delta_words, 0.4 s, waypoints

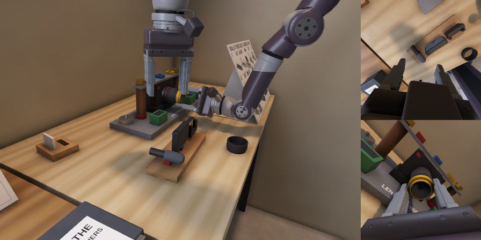R 18 251 780, -89 0 45, 22 -86 45, 53. L -23 139 489, -1 100 0, 94 1 35, 66. Base. Camera 331, 2 40 92, 100 -5 0

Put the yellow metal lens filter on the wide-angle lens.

R right 9 near 5 close 10 L right 0 B500500500
